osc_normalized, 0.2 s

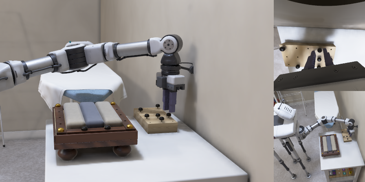R 870 -26 71, 0 0 -100, 27 -96 0, 26. Base. Camera 464 -1185 384, 24 95 -20, 97 -24 2

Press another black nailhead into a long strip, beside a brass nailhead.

[-0.001, -0.011, -0.056, 0.000, 0.000, -0.014, 0.53, 0.000, 0.000, 0.000]
